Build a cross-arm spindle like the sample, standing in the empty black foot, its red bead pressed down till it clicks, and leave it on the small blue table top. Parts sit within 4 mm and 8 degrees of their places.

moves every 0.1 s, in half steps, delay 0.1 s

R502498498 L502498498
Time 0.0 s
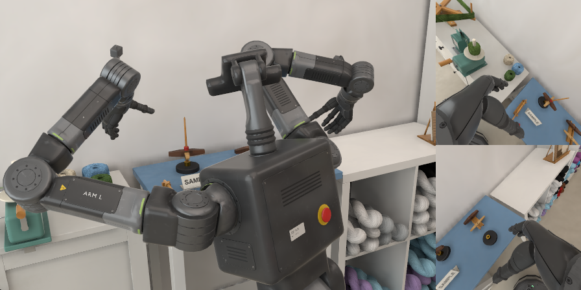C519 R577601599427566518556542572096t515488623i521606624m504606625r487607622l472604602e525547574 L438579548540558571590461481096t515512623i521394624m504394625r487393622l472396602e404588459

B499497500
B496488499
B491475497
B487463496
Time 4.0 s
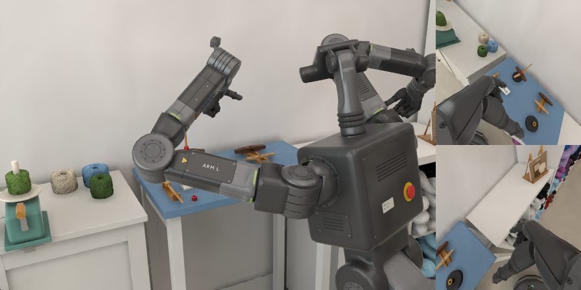C519 R640601624428566521559542569071t515488623i516605624m506544580r490539572l479537570e587547601 L499579580543558569589461477072t515512623i515394624m506456575r490460566l479461560e461588492

Ri500499500m500500495r500501495l500501494
R487504509502498500500t500506501i500494501 L492514501501508508500t500494501i500505501
R466514523502494500500t500511501i500489501m500500499 L473536508504518522500t500489501i500511501
R441526541504488498500t500512501i500485501e444554518 L455560512507530537500t500488501i500512501
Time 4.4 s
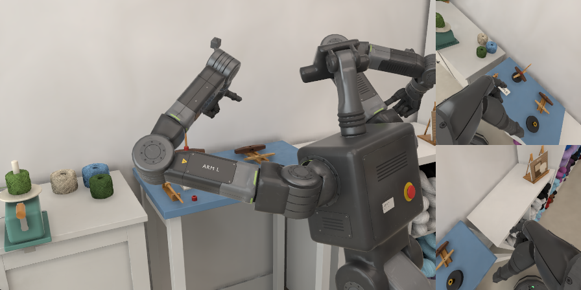C519 R639601625427565521558542570066t515491624i516601625m506543574r490540567l478539560e587547601 L498580580543559568590464474067t515509624i515398625m506456575r490460566l479461560e461588492

R422532554506484498500t500513500i500486500e433560509 L447570514510538547500t500487500i500513500
R413536561508480499500t500513500i500487500e430556495 L447572514514544553500t500487500i500513500
R413534565510480501500t500513500i500488500 L451568510514546555500t500487500i500513500
R412534567512478501500t500506500i500495500 L455566509514548557500t500487500i500513500
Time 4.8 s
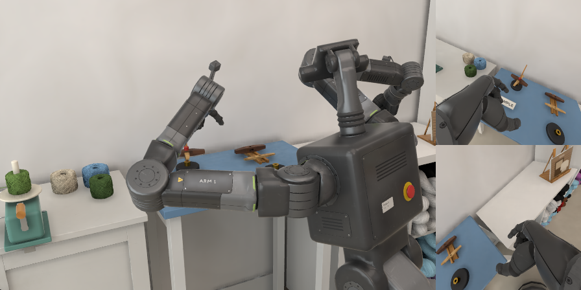C519 R623608636426566515550538578040t515508624i516583625m506543575r490540566l478539560e575557602 L488595583540568561586495449041t515492624i516416625m506456575r490460566l479461560e459600482

R412534569512478499500t500504500i500496500 L455562509514546557500t500488500i500512500
R412534569512476499500t500503500 L457560511514546557500t500490500i500506500
R410536571512474499500 L457558509514546557500t500493500i500504500
R412536571512474499500t500499500i499500500e471534486 L461556509514546557500t500498500i500503500
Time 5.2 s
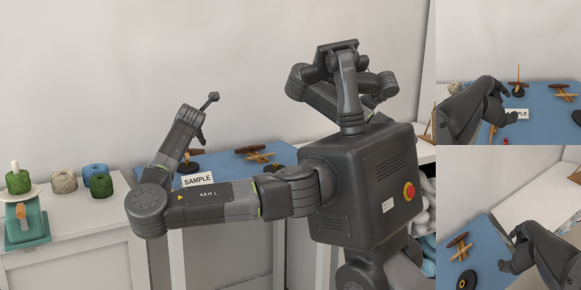C519 R605615649424565507536532587031t515514624i516577625m506543575r490540566l478539560e564568599 L478608585530578555561529426022t515478624i516428625m506457574r490460566l479461560e459611471

R412536571512472499500t500505500i500494500m500500499r500500499l500500499e483508483 L461556509514548557500t500501500i500501500e506520472
R412532569512472499500t500502500i500499500m500501500e501480484 L465554509514546557500t500493498i500508498m500500498r500500498l500500498
R414530569514472499500t500506500i500495500m500500499e513464489 L465550507514546557500t500498500i499501500m500500499r500500499l500500499
R414532567514472499500t499500500i500503500m500500501e520466500 L469552508512544555500t500494499i500505499
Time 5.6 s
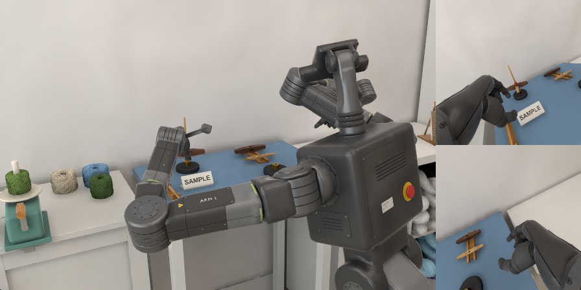C519 R587623662424565497519525595027t515517624i515575625m506544574r490540566l478539559e560570596 L470619586516582555519552417015t515474624i516433624m506457573r490460565l479461559e460615465

R414534567514472499500t500499500e529470512 L467550509512544555500t500502501i500498501m500500501r500500501l500500501e503540514
R412534569514472499500r500500501e536474525 L469550512514546557500e506556527
R412534569514470499500t500499500e543480536 L471552512514548557500e509560535
R410534567516468497500e549490546 L471550514514548557500i499499500
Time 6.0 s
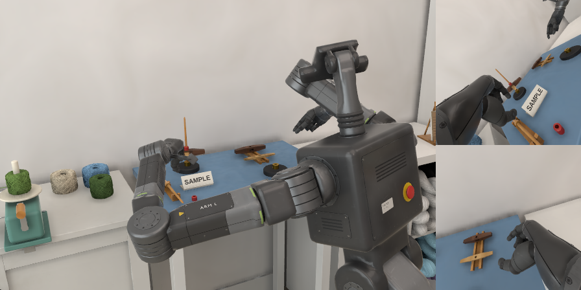C519 R570630675426566488500517598029t515517624i515577625m506543575r490540566l478539559e566565599 L463630588503581558474557422016t515475624i516431625m506457574r490460566l479461560e461622467

R409538565516466497500e550500552 L473552514513548559500t500501500
R409540561518466497500e534528555 L475552518511546559500
R409538555518466499500 L476550520512546557500
R420542542516468499500 L480548523512542553500
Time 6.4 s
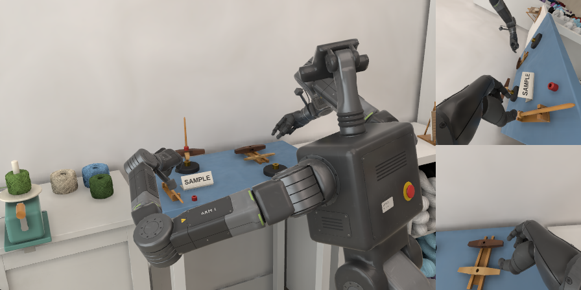C519 R551639686431569478476508597029t515516624i515577625m506543575r490540566l478539559e574565608 L457640592492575565432543441017t515476624i515431625m506457574r490460566l479461560e463631475

R436538525514472499500 L484540523511536543500
R457528511510480499500 L491524517508524531500
R480510502506490500500 L497508508503512516500
hold
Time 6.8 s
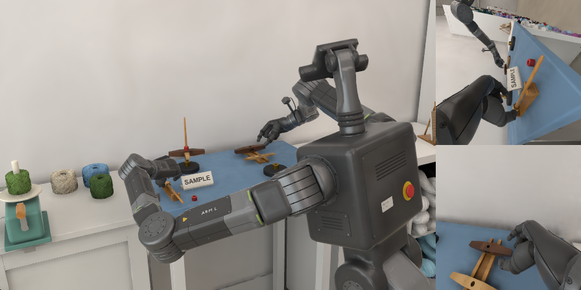C519 R540646690436571471460501592029t515516624i515577625m506543575r490540566l478539559e574576615 L453647596488569572412526461017t515476624i515431625m506457574r490460566l479461560e464635484

L502498498
R502498498
L502500502t500499500i500502500
L497508512t500496499i500503499
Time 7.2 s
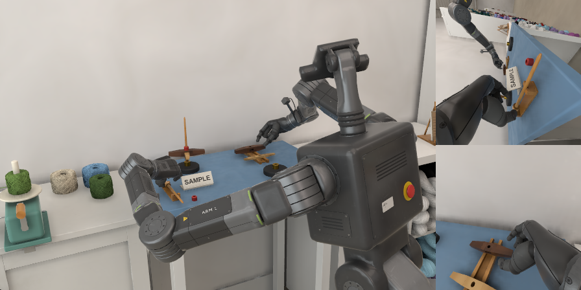C519 R539646690436571472460500592029t515516624i515577625m506543575r490540566l478539559e574577615 L453647596487569572411524461017t515476624i515431625m506457574r490460566l479461560e464634485

L492518521t500499500i500501500
L492520523t500496500i500503500
L495516518t501493499i501507499m500500498r500500498l500500498
L499506510t500501500i500500501m500500501r499500500l501500500
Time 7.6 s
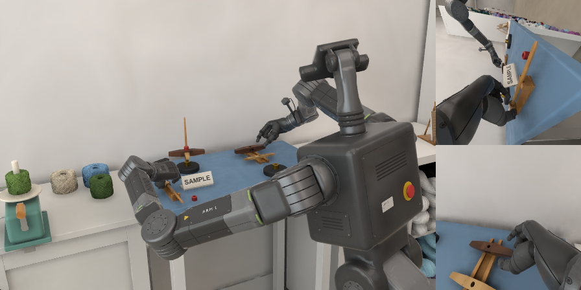C519 R539647690436571472460500592029t515516624i515577625m506543575r490540566l478539559e574577615 L452651600488569572411525461013t515472624i515433625m506457574r490460566l479461560e465635489

Li500498500m500500501
Lr500500501l500500501
hold
hold
hold
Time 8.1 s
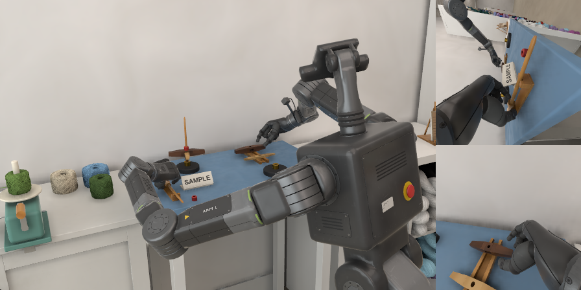C519 R539646690436571472460500592029t515516624i515577625m506543575r490540566l478539559e574577615 L452651601487569572411524461015t515474624i515433625m506457574r490460566l478461560e465636490

hold
L502496498
hold
hold
L502496498
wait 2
Lt500495500i499503500
L500498498498500500500
Li500503500
L502496498500500500500t500496500i500504500
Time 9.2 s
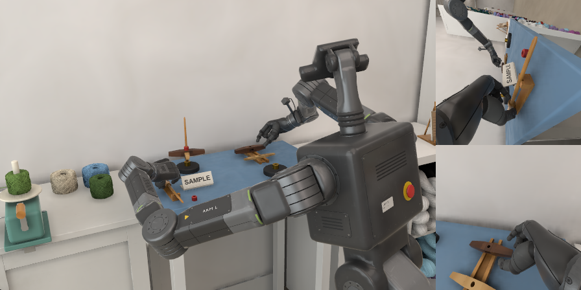C519 R539646690436571472460500592029t515516624i515577625m506543575r490540566l478539559e574577615 L452651601487569571411524461010t515471624i515435625m506457574r490460566l478461560e465636490

L502498498502500502500
Lt500496500i500504500
Lt500501500i500501500
Lt501496499i501504499m500500499r500500499l501500499
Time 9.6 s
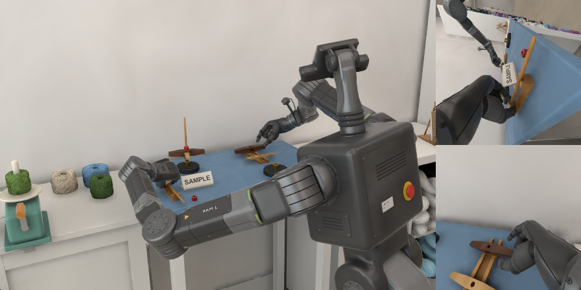C519 R539646690436571472460500592029t515516624i515577625m506543575r490540566l478539559e574577615 L452651601487569571411524461006t515468624i515437625m506457574r490460566l478461560e465636490

L502498500t501494498i501507498m500500497r500500497l501500497
Li501506498
Lt501493498i501507498m500500497r500500497l501500497
Ll501501500
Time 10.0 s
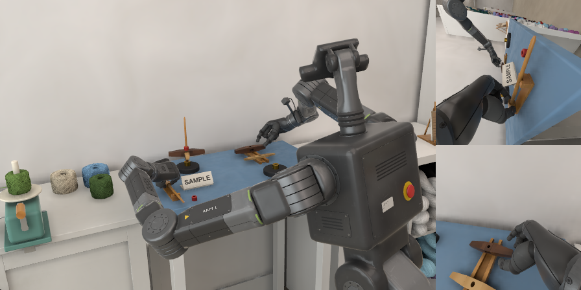C519 R539646690436571472460500592029t515516624i515577625m506543575r490540566l478539559e574577615 L452651601487569571411524461005t515467624i516438625m506457572r490460564l479461557e465636490

Ll501501500
hold
Ll501501500
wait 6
L504468498498498496500
L510438503495494490500
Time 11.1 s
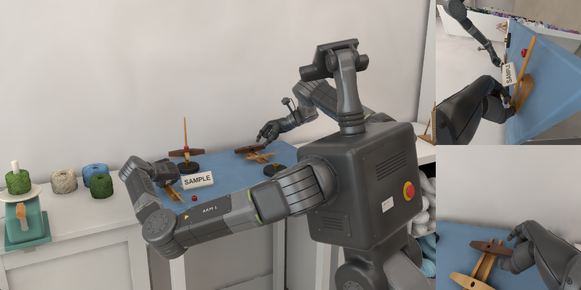C519 R539646690436571472460500592029t515516624i515577625m506543575r490540566l478539559e574577615 L452651601487569571411524461005t515467624i516439625m506457570r490460562l480462557e465636490

L539416513484484475500e485456513
L570420526473474460500
L598432534470468453500
L609444539470468453500
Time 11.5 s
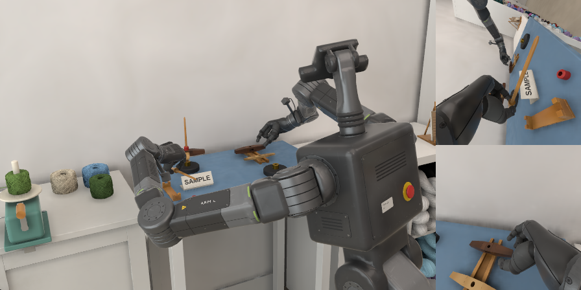C519 R539646690436571472460500592029t515516624i515577625m506543575r490540566l478539559e574577615 L461637604493579561423535447005t515467624i516439625m506457570r490460562l480462557e463629492

L617458539470470453500
L619464541472470454500e502464548
L619472539471470456500
L619476539471470456500
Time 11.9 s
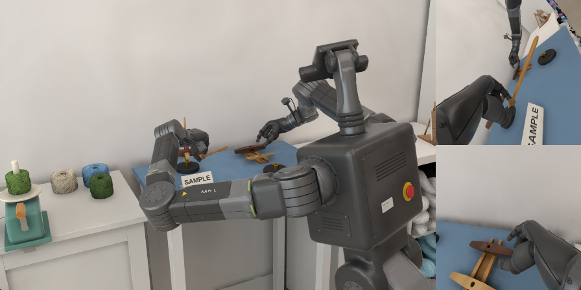C519 R540647690436571472460500592029t515516624i515577625m506543575r490540566l478539559e574577615 L484630612509589544448542425005t515467624i516439625m506457570r490460562l480462557e462622499

L619480539471472456500
L619484539473472456500
L619488539473470456500e527478566
L619492539471470456500e533480569
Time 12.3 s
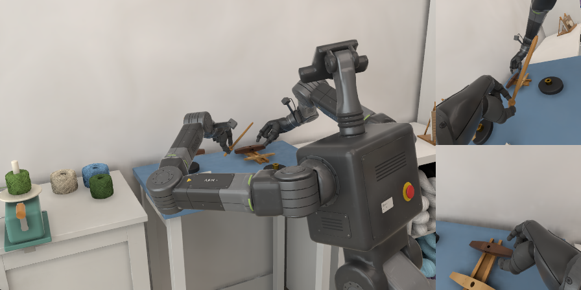C519 R540646690436571472460500592029t515516624i515577625m506543575r490540566l478539559e574577615 L508627620529591530476538410005t515467624i516439625m506457570r490460562l480462557e465616511

L617498539472470454500e539488569
L617506537470468453500
L612516535470468451500
L600524532470468453500
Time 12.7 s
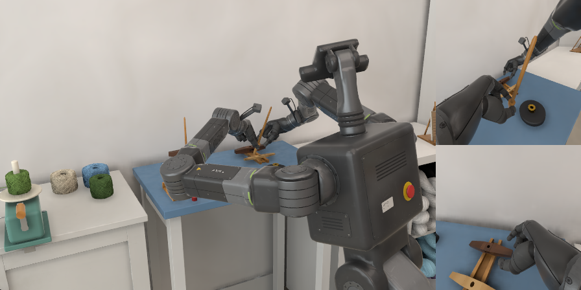C519 R540647690436571472460500592029t515516624i515577625m506543575r490540566l478539559e574577615 L532627628551584521505521402005t515467624i516439625m506457570r490460562l480462557e472613525

L573534522473472458500
L543534511480478468500
L518524503489488481500
hold
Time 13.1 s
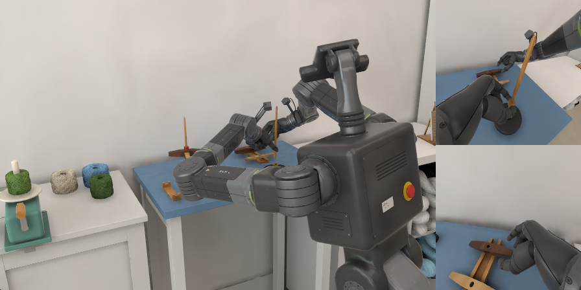C519 R540647691436571472460500592029t515516624i515577625m506543575r490540566l478539559e574577615 L545633633568571518525501403005t515467624i516439625m506457570r490460562l480462557e479619533

hold
L500496496500500500500
hold
L500502496
L498510498
L498518498
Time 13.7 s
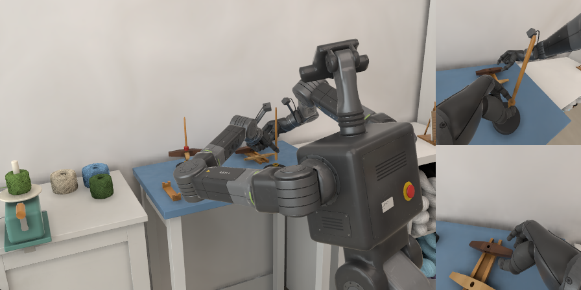C519 R540646690436571472460500592029t515516624i515577625m506543575r490540566l478539559e574577615 L546634633569570518526500403005t515467624i516439625m506457570r490460562l480462557e480620533

L498522498502500502500e498508498
R500496498 L500524496
L500526496
L500524496
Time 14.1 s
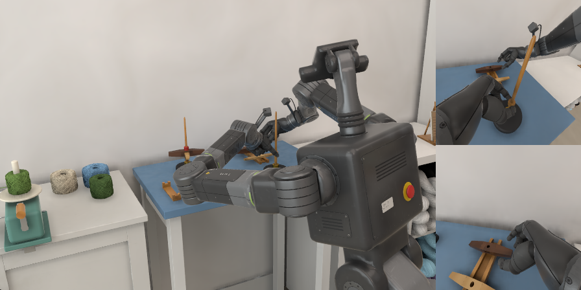C519 R540647691436571472460500592029t515516624i515577625m506543575r490540566l478539559e574577615 L545639633568571519525501403005t515467624i516439625m506457570r490460562l480462557e479622533

L500524498
L500518498
hold
hold
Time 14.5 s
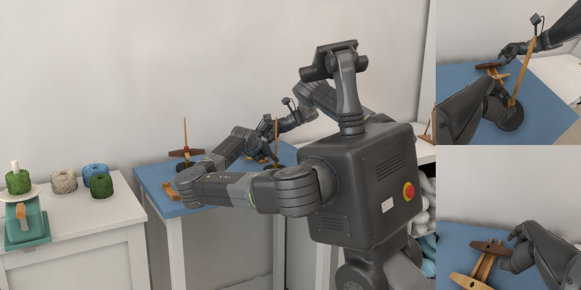C519 R540646691436571472460500592029t515516624i515577625m506543575r490540566l478539559e574577615 L545644633568571519525501403005t515467624i516439625m506457570r490460562l480462557e480625532

hold
hold
hold
L498498496
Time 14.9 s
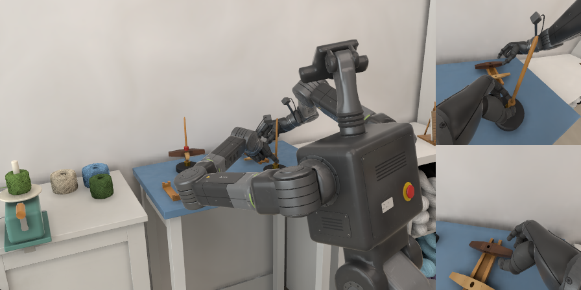C519 R540646691436571472460500592029t515516624i515577625m506543575r490540566l478539559e574577615 L545644633568571519525501403005t515467624i516439625m506457570r490460562l480462557e480625532

hold
hold
hold
R496494496 Lt500497499i500503499
R492492493502500498500 Lt501500500i500501500
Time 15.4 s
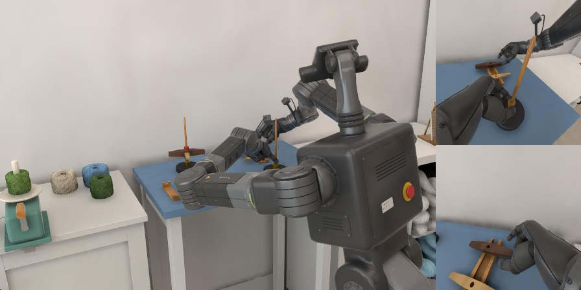C519 R540646691436571472460500592029t515516624i515577625m506543575r490540566l478539559e574577615 L545644633568571519525501403005t515467624i516439625m506457570r490460562l480462557e480625532

Lt500501500i500499500
Lt500501500i500498500
R500498496 Lt500502500i500498500
L496494496t500503500i500497500
